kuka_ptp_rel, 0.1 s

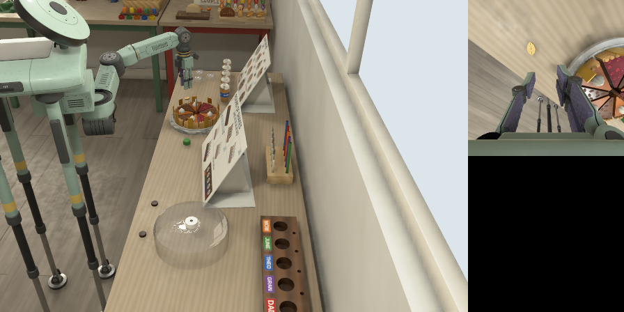R joints -85 103 83 70 80 102 -15, 628 455 112, -1 -1 -100, 46 -89 1, 36. Torso joints 601. Base. Camera 369 -1531 1045, 21 80 -57, 97 -24 2

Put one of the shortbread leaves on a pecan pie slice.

PTP_REL {A1 0.73, A2 -1.08, A3 0.89, A4 -2.25, A5 1.07, A6 -1.31, A7 0.92}
